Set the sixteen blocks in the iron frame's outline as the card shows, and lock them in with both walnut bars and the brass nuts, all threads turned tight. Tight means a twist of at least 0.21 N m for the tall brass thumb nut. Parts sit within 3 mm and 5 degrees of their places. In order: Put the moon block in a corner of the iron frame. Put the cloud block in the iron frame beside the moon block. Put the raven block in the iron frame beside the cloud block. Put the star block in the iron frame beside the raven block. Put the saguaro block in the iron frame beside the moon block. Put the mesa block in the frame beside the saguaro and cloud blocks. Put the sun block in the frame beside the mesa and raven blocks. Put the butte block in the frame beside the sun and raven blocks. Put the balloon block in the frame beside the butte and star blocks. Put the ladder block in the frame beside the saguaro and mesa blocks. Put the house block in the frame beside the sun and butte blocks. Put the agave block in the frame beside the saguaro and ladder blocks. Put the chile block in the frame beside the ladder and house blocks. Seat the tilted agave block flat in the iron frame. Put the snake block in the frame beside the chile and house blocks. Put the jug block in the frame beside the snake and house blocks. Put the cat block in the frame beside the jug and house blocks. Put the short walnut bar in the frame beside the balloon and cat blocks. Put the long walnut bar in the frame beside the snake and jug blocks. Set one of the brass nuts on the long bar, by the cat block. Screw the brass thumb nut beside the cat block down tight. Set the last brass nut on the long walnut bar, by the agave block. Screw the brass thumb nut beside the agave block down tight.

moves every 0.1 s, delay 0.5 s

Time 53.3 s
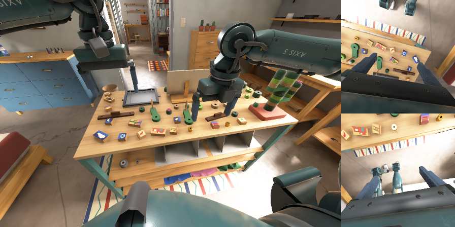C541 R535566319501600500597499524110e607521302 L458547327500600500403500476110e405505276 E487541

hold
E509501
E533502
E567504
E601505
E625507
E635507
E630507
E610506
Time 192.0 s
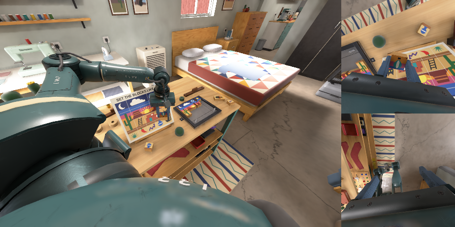C544 R595566256500600500578499437110e625521189 L491605354500600500400500492039e420537334 E539544

B549486500
B556484500
B562483500
B564483500
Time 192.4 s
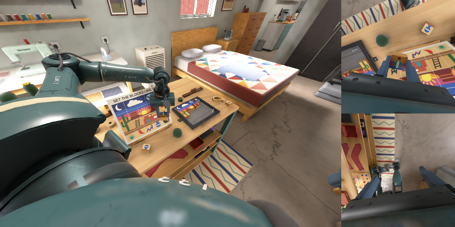C543 R595566256501600500578499437110e624521188 L492605354500600500400500493039e419537334 E540544

B566482500
B564482500
B562483500
B558484500
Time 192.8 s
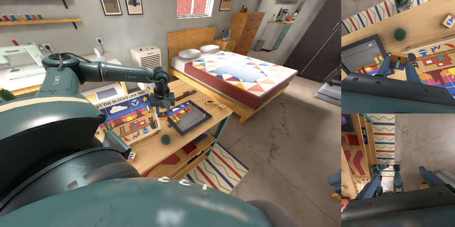C544 R595566256500600500578499437110e622521187 L491605354500600500400500493039e417537333 E539544

B552485500
B544488500
B535490500
B526493500
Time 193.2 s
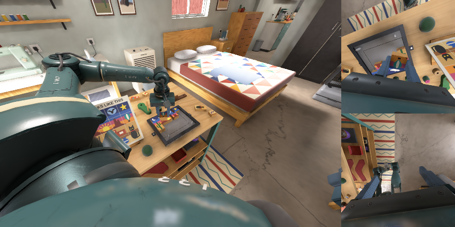C544 R595566256500600500578499437110e622521187 L491605354500600500400500493039e417537332 E539544

B515496500
hold
hold
hold
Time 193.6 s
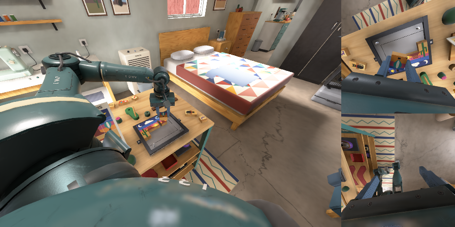C544 R594566256500600499578500437110e623521188 L491605354500600500400500493039e418537333 E539544

hold
hold
hold
hold
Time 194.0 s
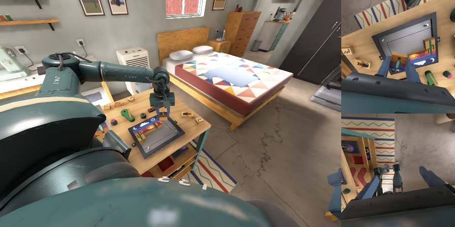C544 R595566256500600499578499437110e625521189 L491605354500600500400500493039e420537334 E539544

L501503505500496500500
L502508511500491500500
L501517520500483500500
L500526527500476500500
L500531531500472500500
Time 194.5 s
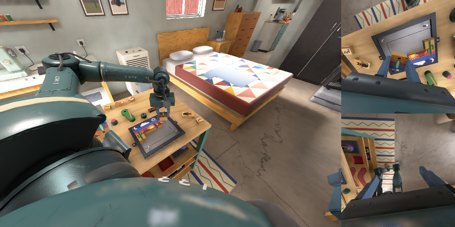C544 R595566256500600500578499437110e625521189 L491605354500600500400500493039e420537334 E539544

L501532529500473500500
L501527523501480500500
L501519515501487500500
L500511507
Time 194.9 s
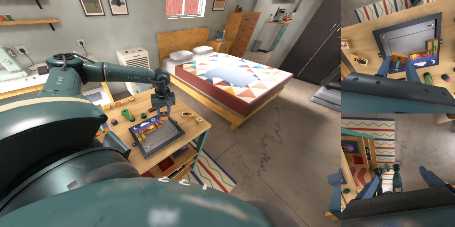C544 R595566256500600500578499437110e625521189 L492609359500600500402500479039e422538336 E539544

L500506502
hold
L500500500500500500500
hold
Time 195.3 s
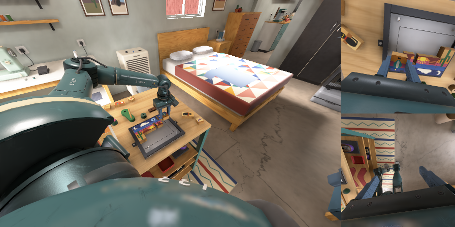C544 R595566256500600500578499437110e625521189 L492622370500600499416499446039e429542339 E539544

hold
hold
L504505502
L507510503
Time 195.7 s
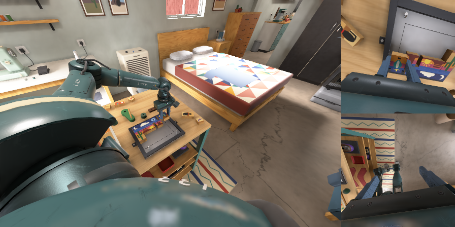C544 R595566256500600500578499437110e625521189 L492625372500600500419500441039e430543339 E539544

L506516502
L502519501
L499517500
L498512499
L495506497
L492503495
L491503497e494496498
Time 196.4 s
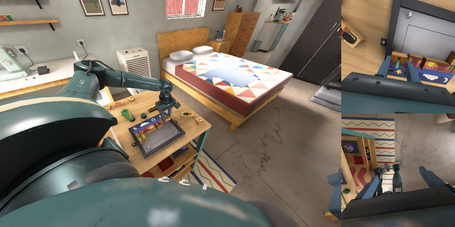C544 R595566256500600500578499437110e625521189 L494629373500600500419500441039e433544340 E539544

L493503500
hold
hold
hold
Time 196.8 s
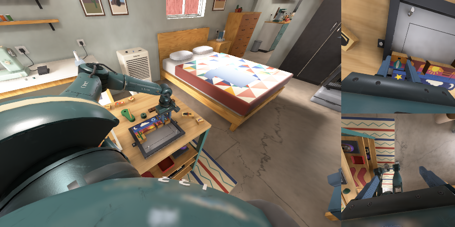C544 R595566256500600500578499437110e625521189 L493634373500600500419500441039e434546340 E539544

L500500501500499500510
L501499500500499500505
L501496499
L500491499
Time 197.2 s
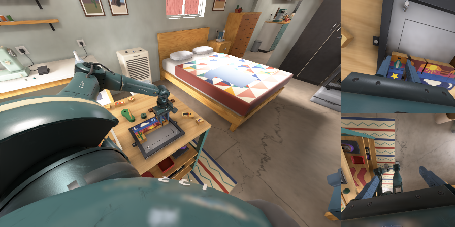C544 R595566256500600500578499437110e625521189 L490636372500600500419500441039e432546340 E539544

L499484500
L499480500
L499480501500499500500
L495482505500496500510
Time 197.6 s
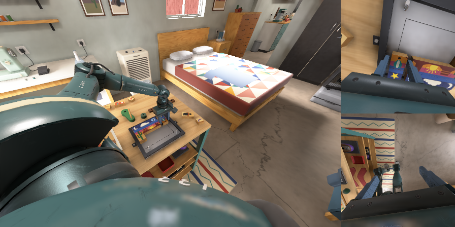C544 R595566256500600500578499437110e625521189 L490636372500600500420500441047e432546340 E539544

L487486512501488500500
L478490520503479500500
L465494528505469501500
L456496534506461500500
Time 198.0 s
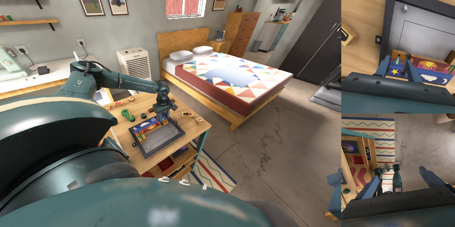C544 R595566256500600500578499437110e625521189 L490631372500600500420500441044e430544339 E539544

L450498535507457499500
L448499534507456498500
L447500531508456497500
L445500529509455496500
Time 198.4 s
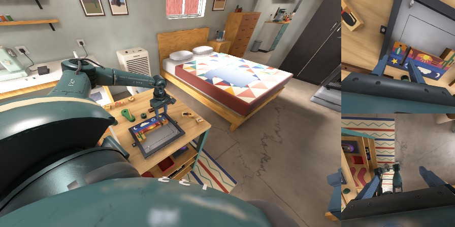C544 R595566256500600500578499437110e625521189 L485623377500600502431502428054e426542337 E539544

L443500526509455495500
L442499523509456494500
L440499519509456492500
L439499517509457491500
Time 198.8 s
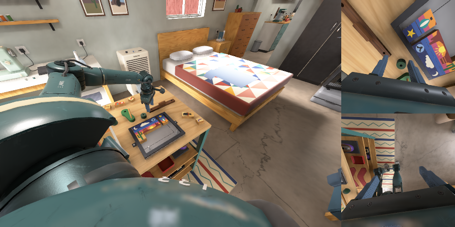C544 R595566256500600500578499437110e625521189 L467622389497599510477509403054e418542333 E539544

L438499514510458491500
L438500511510459491500
L438500507510460490500
L438500504509462489500
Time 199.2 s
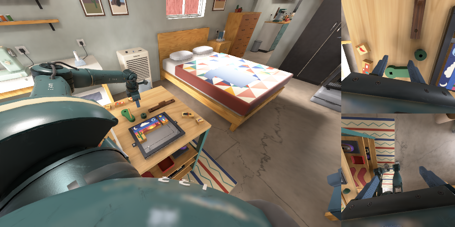C544 R595566256500600500578499437110e625521189 L440622402494598521549521415054e411542328 E539544

L442500502509465489500
L449502500508470490500
L463504499506478492500
L476506499504486495500
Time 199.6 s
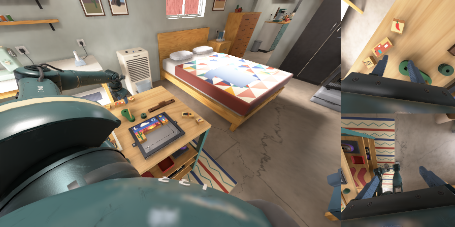C544 R595566256500600500578499437110e625521189 L417622407492595529588521456054e406541323 E539544

L488505500502493498500
L496504500
L500503500
hold
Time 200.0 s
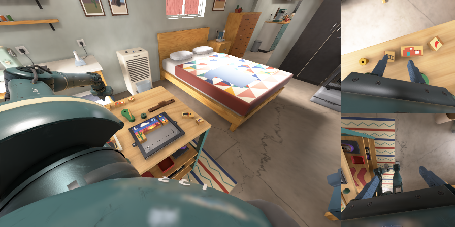C544 R595566256500600500578499437110e625521189 L392622408489593536599507511054e403541320 E539544

hold
hold
L502507500
L503515499
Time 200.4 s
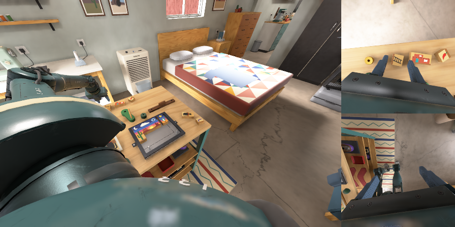C544 R595566256500600500578499437110e625521189 L383624408488591539596500529054e403542320 E539544

L502522499501499500500
L500525499
L500523500500500500500
L500518500
